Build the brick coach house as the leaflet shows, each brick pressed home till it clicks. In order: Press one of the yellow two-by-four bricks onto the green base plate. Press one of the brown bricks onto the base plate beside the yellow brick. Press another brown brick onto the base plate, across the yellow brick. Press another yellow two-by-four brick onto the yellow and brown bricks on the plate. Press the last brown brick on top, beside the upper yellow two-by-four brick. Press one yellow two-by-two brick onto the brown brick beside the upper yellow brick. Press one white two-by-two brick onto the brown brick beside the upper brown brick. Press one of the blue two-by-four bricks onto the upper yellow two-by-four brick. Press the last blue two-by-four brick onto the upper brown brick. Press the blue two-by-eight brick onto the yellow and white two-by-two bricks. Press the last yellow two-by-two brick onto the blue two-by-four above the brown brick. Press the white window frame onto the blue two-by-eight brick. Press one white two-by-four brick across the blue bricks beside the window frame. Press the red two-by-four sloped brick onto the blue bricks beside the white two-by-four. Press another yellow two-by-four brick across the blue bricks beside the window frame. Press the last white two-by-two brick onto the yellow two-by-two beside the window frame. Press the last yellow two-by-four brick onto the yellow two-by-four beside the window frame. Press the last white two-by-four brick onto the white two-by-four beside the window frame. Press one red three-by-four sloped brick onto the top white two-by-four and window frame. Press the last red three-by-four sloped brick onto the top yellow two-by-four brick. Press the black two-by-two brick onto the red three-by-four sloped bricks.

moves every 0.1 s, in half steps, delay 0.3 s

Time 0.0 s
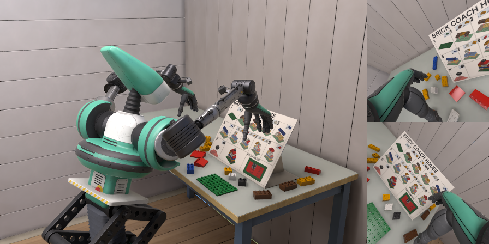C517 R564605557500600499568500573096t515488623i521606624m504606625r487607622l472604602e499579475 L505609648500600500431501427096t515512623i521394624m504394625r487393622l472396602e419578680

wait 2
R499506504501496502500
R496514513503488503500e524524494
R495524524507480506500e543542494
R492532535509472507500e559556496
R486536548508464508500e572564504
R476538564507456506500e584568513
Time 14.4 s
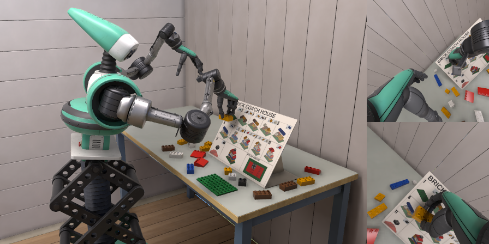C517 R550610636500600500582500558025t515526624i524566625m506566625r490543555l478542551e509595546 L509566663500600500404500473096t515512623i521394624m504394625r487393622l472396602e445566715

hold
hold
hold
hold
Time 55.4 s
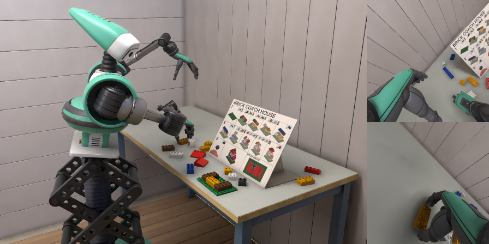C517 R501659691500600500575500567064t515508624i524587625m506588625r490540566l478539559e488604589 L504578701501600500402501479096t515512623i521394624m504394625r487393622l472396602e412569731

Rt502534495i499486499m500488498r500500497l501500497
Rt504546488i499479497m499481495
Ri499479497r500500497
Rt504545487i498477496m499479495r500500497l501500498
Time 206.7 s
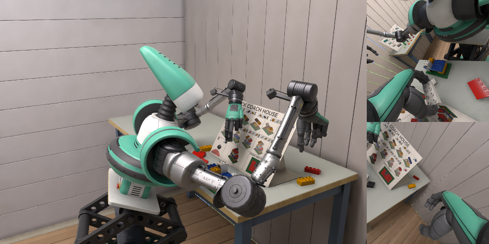C517 R594598504500600501567500574044t515517624i524577625m506577625r490540566l478539560e537613453 L550626610500600501522499598058t515489624i524416625m507416625r490456556l478458551e507626675

L483482466500540500500e529464487
L479476457500552500500e540458478
L475470443500564500500e554452463
L469474433500570500500e561452453
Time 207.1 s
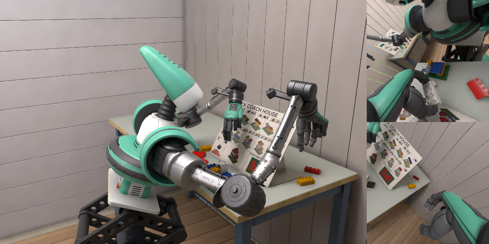C517 R594598505500600501567500574044t515517624i524577625m506577625r490540566l478539560e537613453 L549625607500600501532499595058t515489624i524416625m507416625r490456556l478458551e509624675

L462482421499570502500e562452443
L457494411499564502500e557460437
L453514408500546500500e548482439
L454534412500528500500e538506446
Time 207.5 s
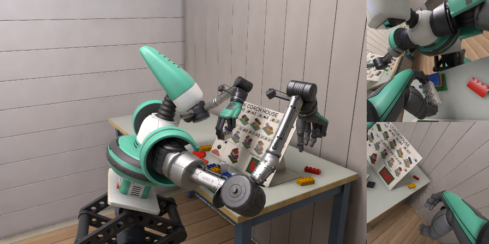C517 R594598505500600501567500574044t515517624i524577625m506577625r490540566l478539560e537613453 L543620596501600501569499572058t515489624i524416625m507416625r490456556l478458551e518615668

L464546429500516500500e526520460
L473546449498510501500e516520473
L483536470498504499500e508518488
L491526487
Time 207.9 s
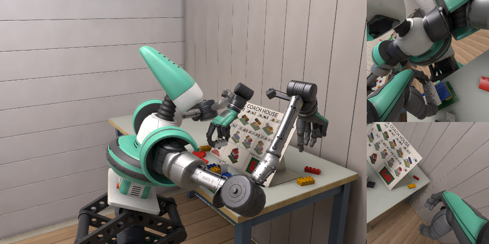C517 R594598504500600501567500574044t515517624i524577625m506577625r490540566l478539560e537613453 L534624578500600502587499549058t515489624i524416625m507416625r490456556l478458551e528611656

L497512497
hold
hold
hold
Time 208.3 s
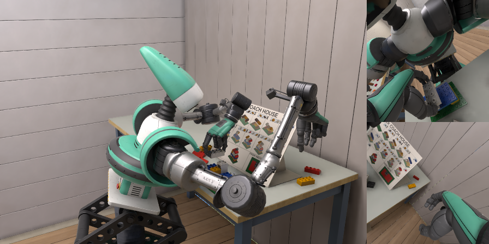C517 R594598505500600501567500574044t515517624i524577625m506577625r490540566l478539560e537613453 L531631573501600501589499546058t515489624i524416625m507416625r490456556l478458551e531614652

hold
L496510501
L489520501498500501500
L492528500
L496530499
L500532500
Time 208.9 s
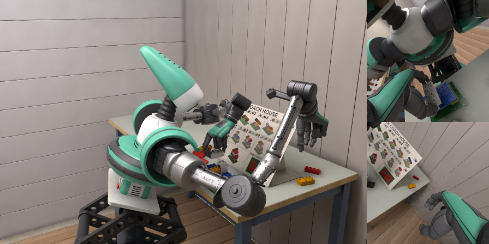C517 R594598504500600501567500574044t515517624i524577625m506577625r490540566l478539560e537613453 L531631573501600501589499546058t515489624i524416625m507416625r490456556l478458551e530615653

L500532500
L501530498
L501528496
L501520496
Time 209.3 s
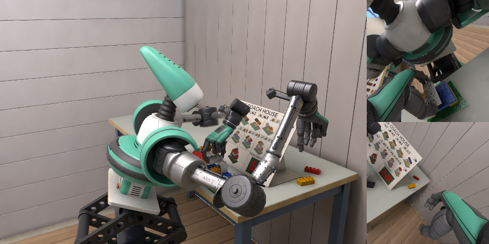C517 R594598505500600501567500574044t515517624i524577625m506577625r490540566l478539560e537613453 L530637573500600500589500546058t515489624i524416625m507416625r490456556l478458551e529619654

L501512498
L500506500e497496503
L500506500
hold
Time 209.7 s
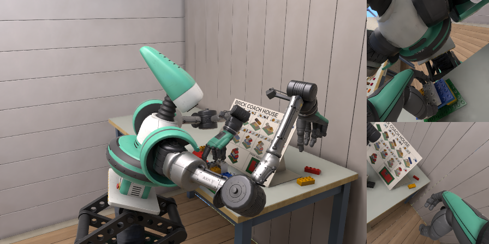C517 R594598505500600501567500574044t515517624i524577625m506577625r490540566l478539560e537613453 L530643572500600500589500546058t515489624i524416625m507416625r490456556l478458551e529622654

Lt503469493i498516498
hold
hold
hold
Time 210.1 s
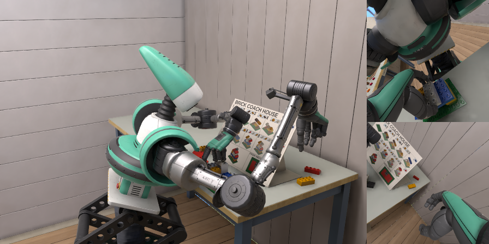C517 R594597505500600501567500574044t515517624i524577625m506577625r490540566l478539560e537613453 L530644572500600500589500546058t515489624i524416625m507416625r490456556l478458551e528621654

L498502499
L498506499
L500510500
L500514500
L500518500
L500522500
L499520502t503470494i499514499m499514498
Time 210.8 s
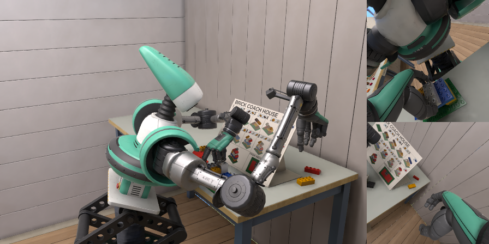C517 R594597505500600501567500574044t515517624i524577625m506577625r490540566l478539560e537613453 L530644572500600500589500546058t515489624i524416625m507416625r490456556l478458551e528622654

L499516502
Lt502470495
hold
hold
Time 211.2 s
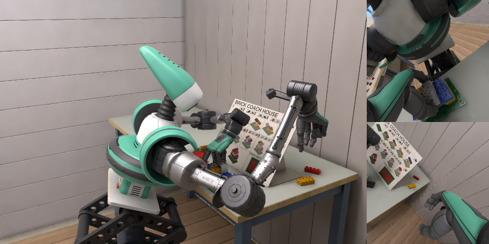C517 R594598504500600501567500574044t515517624i524577625m506577625r490540566l478539560e537613453 L530646572500600500589500546058t515489624i523416625m507416625r490456556l478458551e528623655

L500504500t501485499i500507500m500507500
L500500500t501500500i500500501m500501500
Lt500501500i500499500m500499500
L500496500t500501500i500499500m500498500
L500482500t500501500i500498500m500498500
L500462500t500502500i500497500m500498500
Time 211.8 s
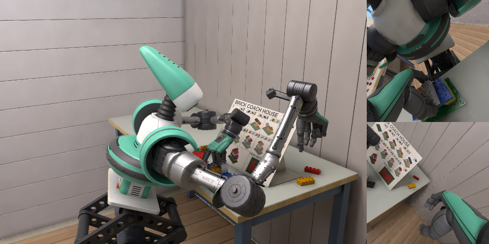C517 R594598504500600501567500574044t515517624i524577625m506577625r490540566l478539560e537613453 L530646572500600500589500546060t515490624i523416625m507416625r490456556l478458551e528623655

L500442500t500509500i500492500m500492500r500502503l500500502
L500432500t500508500r500501503l500501503e511464491
L500440500t500505500i500496500m500495500r500502506l501503504e510466493
L498458499m499500500l501502505e505476495
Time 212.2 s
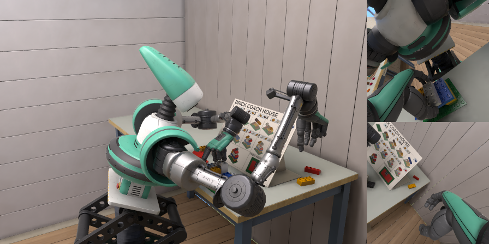C517 R594597505500600501567500574044t515517624i524577625m506577625r490540566l478539560e537613453 L530643572500600500589500546064t515492624i523413626m507413625r490456556l478458551e528621654

L500480500i500501500m500501500r500500504l500500503
L500492500m500501500r500500502l500500503
Lr500500502
Lt500499500
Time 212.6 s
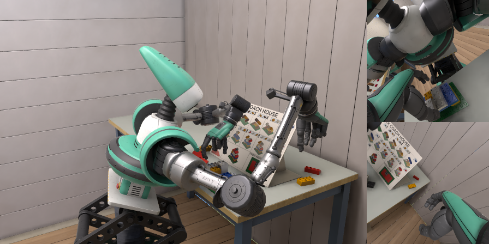C517 R594598504500600501567500574044t515517624i524577625m506577625r490540566l478539560e537613453 L530632572500600500589500546078t515499624i523407626m507407625r490459562l479461556e530616653

Lr500500502l500500502
Lr500501501
hold
Lr500501501
hold
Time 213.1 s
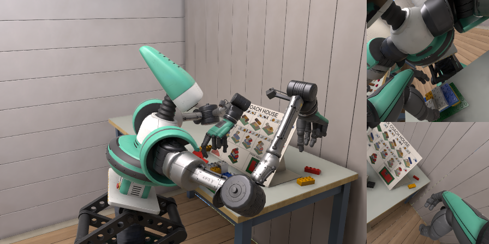C517 R594598505500600501567500574044t515517624i524577625m506577625r490540566l478539560e537613453 L530631572500600500589500546076t515499624i523408626m507407625r490459565l478461560e530615652

L500504500t500494500i500505500m500506500
L500510500t500488500i500510500m500511500
L498518499500502500500t500487500i500511500m500512500
L498524499t500488500i500511500m500512500
L498524499500502500500t500490500i500512500m500512500
L500522500t500491500i500512500m500512500
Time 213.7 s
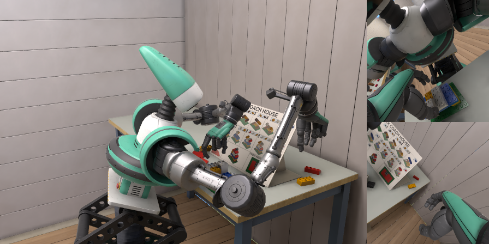C517 R594597504500600501567500574044t515517624i524577625m506577625r490540566l478539560e537613453 L530632572500600500589500546061t515491624i523415626m506415625r490460566l478461560e530615653

L500516500t500491500i500512500m500512500
Lt500491500i500513500m500512500
Lt500490500i500506500m500505500
Lt500491500i500506500m500505500
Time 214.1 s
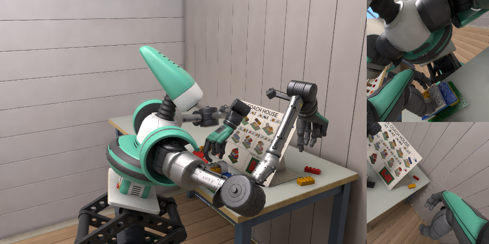C517 R594598504500600501567500574044t515517624i524577625m506577625r490540566l478539560e537613453 L530637572500600500589500545034t515479624i523429626m506430625r490460566l478461560e530618653

Lt500491498i500506498m500506498r500500499l501500499
Lt499500500i500503500m500503500r499500500l501500500
Lt500498499i500502499m500502499
L498500499t501488496i499506498m499505498r500499498l500500498
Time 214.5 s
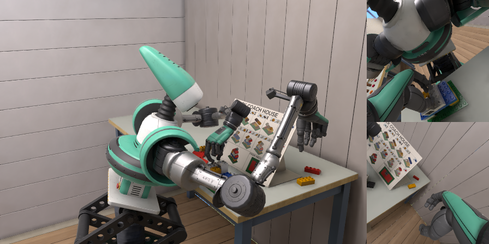C517 R594597504500600501567500574044t515517624i524577625m506577625r490540566l478539560e537613453 L530637572500600500589500545014t515468624i523439626m506439626r490460566l478461560e530619653

L498504499t500501500i501500500m500499500r501500500l500500499
L498510499t500495498i500502499m500502499r500500499l500500499
L499512502t499507503i501496502m500496502r500500501l500500501
L499512502i500497501
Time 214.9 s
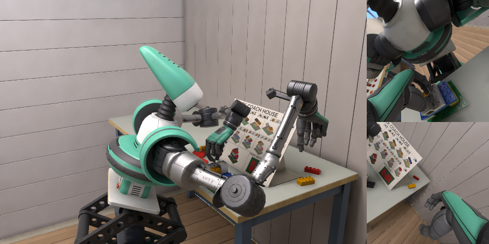C517 R594598505500600501567500574044t515517624i524577625m506577625r490540566l478539560e537613453 L530637572500600500589500545000t516460622i523445624m506444624r490460565l479461559e530619653

L500512500
L498512499
L500514500
L500518500
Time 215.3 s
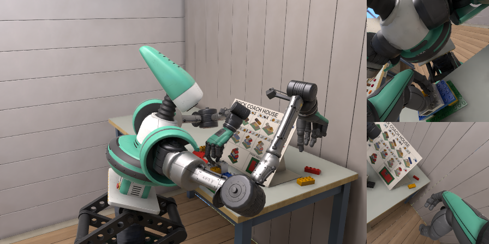C517 R594598505500600501567500574044t515517624i524577625m506577625r490540566l478539560e537613453 L530640572500600500589500545009t515465624i524441625m506441625r490460566l478461559e529620653

L502520501m501497502
L504524501m501497502
L504528501t500499500i500498501m501496503
L504530501
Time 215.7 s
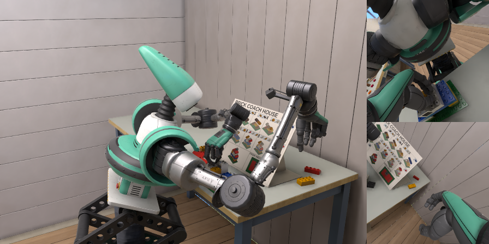C517 R593597504500600501567500574044t515517624i524577625m506577625r490540566l478539560e537613453 L529641572500600500589500545009t515466625i523442625m506443624r490460566l478461559e529621654

L504534501t500498499i500496501m501494504
L506538502i501495502m501493505
R504502501 L504500501500500500500m501492505
L504502501t500496499i501494503m501491506
